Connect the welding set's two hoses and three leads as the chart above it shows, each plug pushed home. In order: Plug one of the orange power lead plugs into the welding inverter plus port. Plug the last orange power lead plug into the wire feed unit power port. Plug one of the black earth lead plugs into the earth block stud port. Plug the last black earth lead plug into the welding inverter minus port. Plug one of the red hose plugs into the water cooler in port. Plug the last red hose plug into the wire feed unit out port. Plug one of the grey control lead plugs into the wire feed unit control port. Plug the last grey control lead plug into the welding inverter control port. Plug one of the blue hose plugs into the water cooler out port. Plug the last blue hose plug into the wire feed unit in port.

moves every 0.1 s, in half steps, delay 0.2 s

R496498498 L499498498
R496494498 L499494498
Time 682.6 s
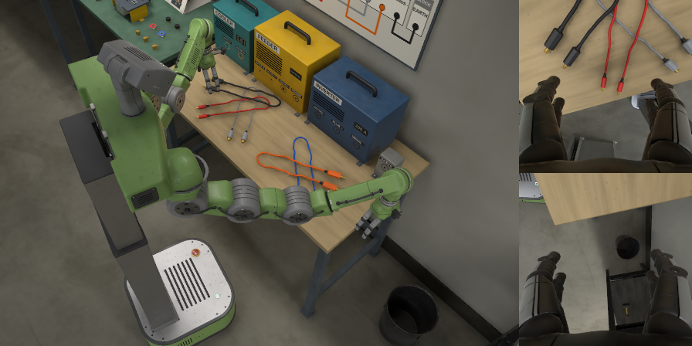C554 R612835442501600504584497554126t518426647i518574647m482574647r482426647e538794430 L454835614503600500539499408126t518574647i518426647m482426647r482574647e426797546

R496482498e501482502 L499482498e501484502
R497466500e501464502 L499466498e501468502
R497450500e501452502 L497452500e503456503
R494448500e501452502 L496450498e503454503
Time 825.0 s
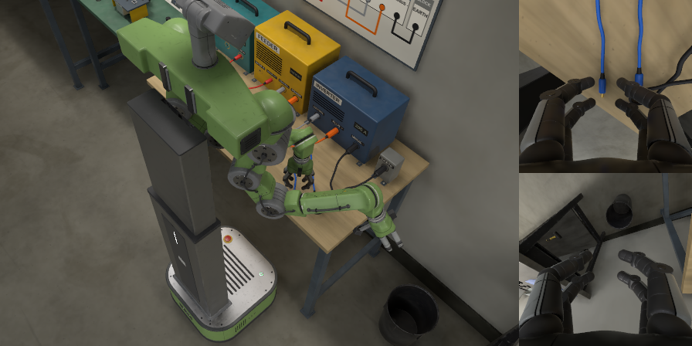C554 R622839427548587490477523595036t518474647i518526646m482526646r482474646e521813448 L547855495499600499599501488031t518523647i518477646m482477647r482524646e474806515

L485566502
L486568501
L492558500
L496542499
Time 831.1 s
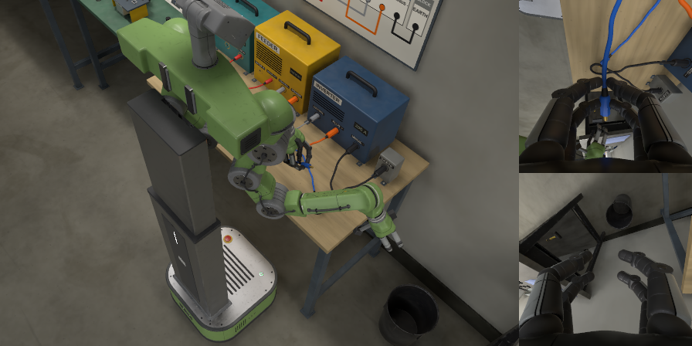C554 R622839427548587490477523595036t518474647i518526646m482526646r482474646e521813448 L548822495540591489560484578003t518507647i518488647m482487646r482513646e463811518

L501480501473452500500
L501484501473452503500
L501486501475452504500
L500490503473454506500
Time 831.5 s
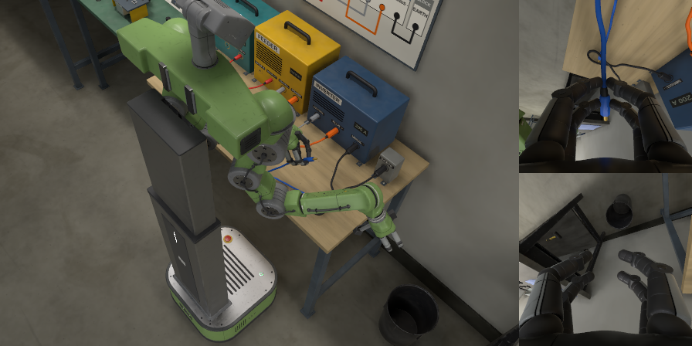C554 R622839427548587490477523595036t518474647i518526646m482526646r482474646e521813448 L549817494547587487530498595003t518507647i518488647m482487646r482513646e463813518

L500490506473454506500
R497498500 L499490510475452507500
L495494517476452508500
L493494523476452505500
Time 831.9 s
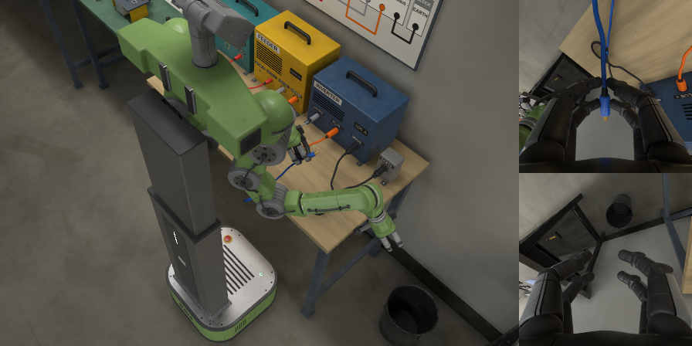C554 R622839427548587490477523595036t518474647i518526646m482526646r482474646e521813447 L549815495549586487496517598003t518507647i518488647m482487646r482513646e464813518

L489496530478452504500
L488498535480454504500
L487500532483460504500
L490498526486470504500
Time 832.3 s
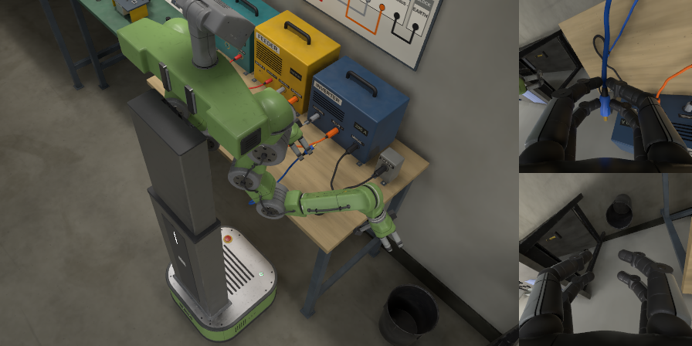C554 R622839426548587490477523595036t518474647i518526646m482526646r482474646e521813448 L549814499549586489463532587003t518507647i518488647m482487646r482513646e464814518

L494498516493482502500
hold
hold
hold
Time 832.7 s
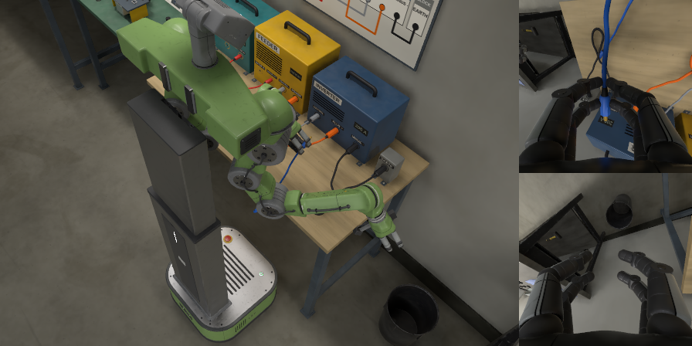C554 R622839427548587490477523595036t518474647i518526646m482526646r482474646e521813448 L547813505550586492444539573003t518507647i518488647m482487646r482513646e463814519

hold
hold
hold
hold
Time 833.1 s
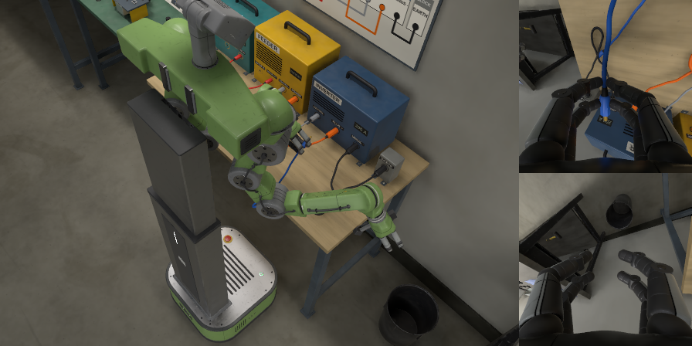C554 R622839427548587490477523595036t518474647i518526646m482526646r482474646e521813448 L547814505549587492443539573003t518507647i518488647m482487646r482513646e463814519

L497500500499500499500
hold
hold
hold
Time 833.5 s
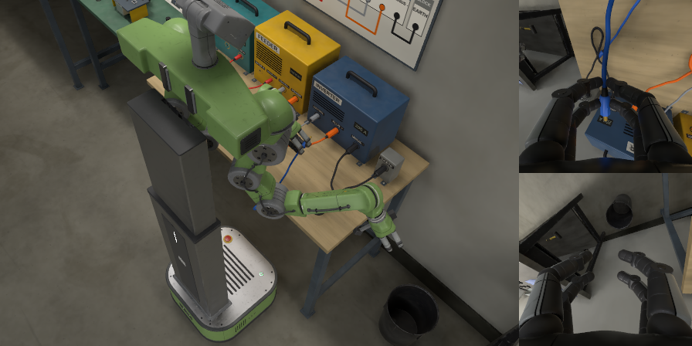C554 R622839427548587490477523595036t518474647i518526646m482526646r482474646e521813448 L547814505550586492443539573003t518507647i518488647m482487646r482513646e463815519

hold
hold
hold
B500501500
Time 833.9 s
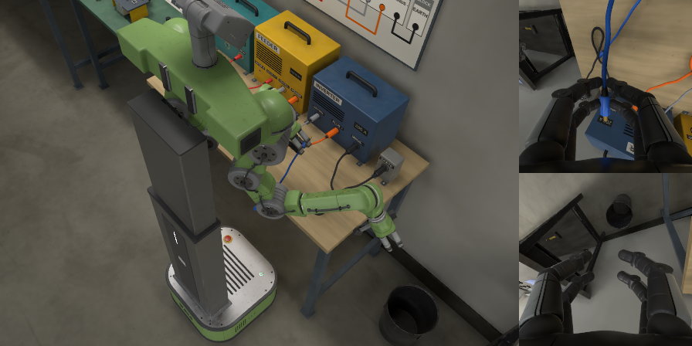C554 R622839427548587490477523595036t518474647i518526646m482526646r482474646e521813448 L547814505550586492443539572003t518507647i518488647m482487646r482513646e463815519

B501507500
L496498502 B503519500
B505533500
B507545501
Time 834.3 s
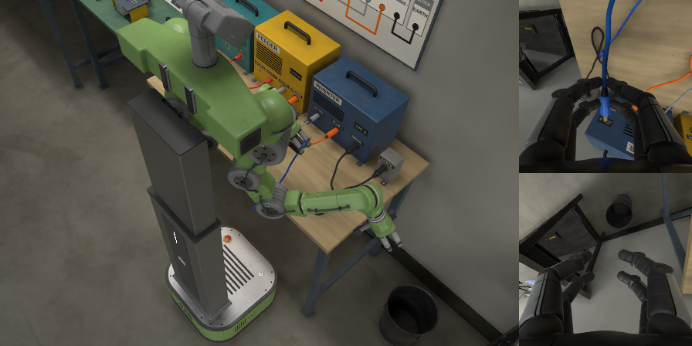C554 R621839427548587490477523595036t518474647i518526646m482526646r482474646e521813448 L547814505550586492443539573003t518507647i518488647m482487646r482513646e462815520

B509555501
B510561501
B510564501
B509563501
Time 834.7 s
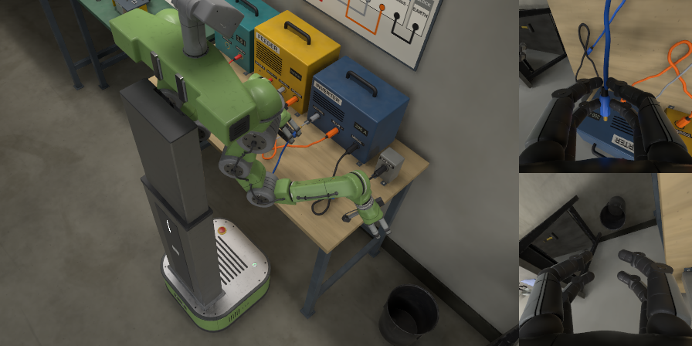C554 R612839442548587490477523595036t518474647i518526646m482526646r482474646e511813463 L537814520550586492443539572003t518507647i518488647m482487646r482513646e452815535

B509560501
B508554501
B507545501
B505534500
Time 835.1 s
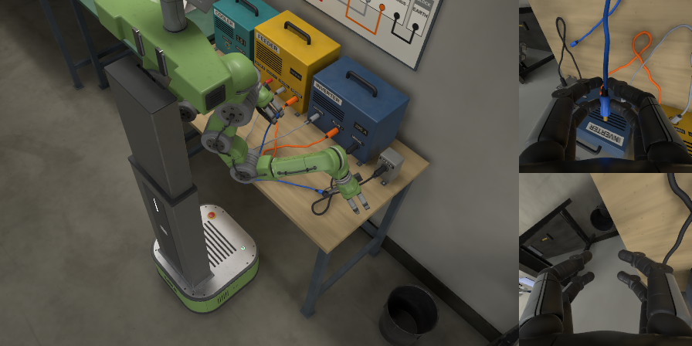C554 R597838464548587490477524594036t518474647i518526646m482526646r482474646e497813484 L522814543550586492443540572003t518507647i518488647m482487646r482513646e438815556

B503521500
hold
L505500488501500501500
B501500500
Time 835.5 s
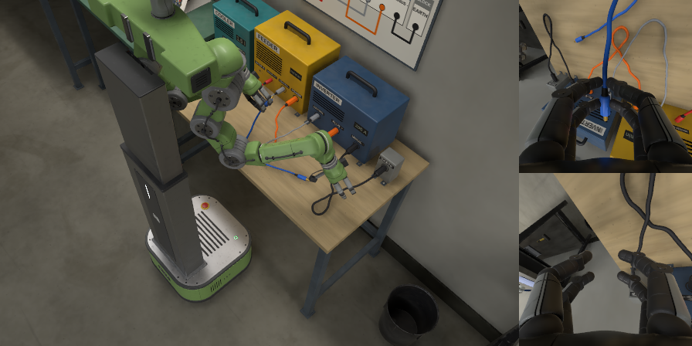C554 R588838478549587490477524594036t518474647i518526646m482526646r482474646e488813497 L513814556550586492443540572003t518507647i518488647m482487646r482513646e429815569

B501502500
B501504500
B500505500
B501506500
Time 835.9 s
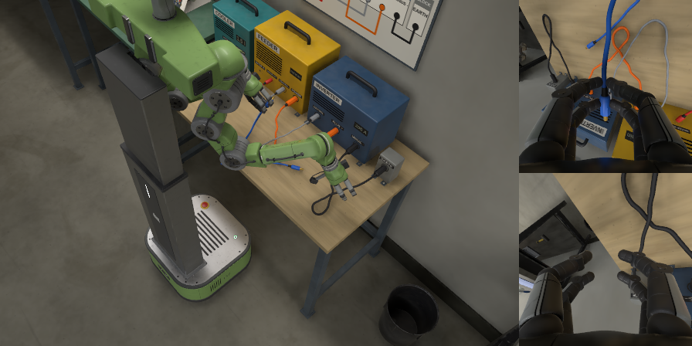C554 R589839476548587491477523595036t518474647i518526646m482526646r482474646e488813498 L514814554550587493443539572003t518507647i518488647m482487646r482513646e429815569

B501506500
B501506500
B501507500
B501508500
